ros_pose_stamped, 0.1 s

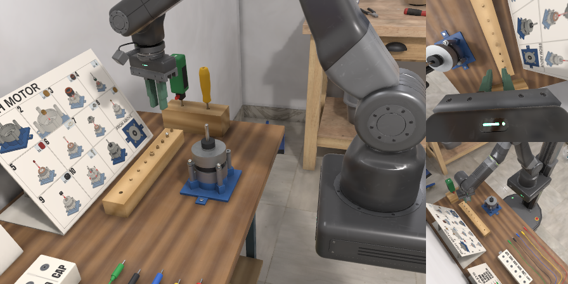R 573 -124 168, 0 1 -100, 94 -33 0, 20. Camera 178 674 579, 27 -81 -52, -96 -27 -7
pose: {position: {x: 0.5730, y: -0.1241, z: 0.1683}, orientation: {x: -0.815, y: -0.579, z: -0.002, w: 0.002}}
gripper: {position: 0.0205}

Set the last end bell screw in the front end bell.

pose: {position: {x: 0.5791, y: -0.1555, z: 0.1277}, orientation: {x: -0.843, y: -0.537, z: -0.001, w: -0.001}}
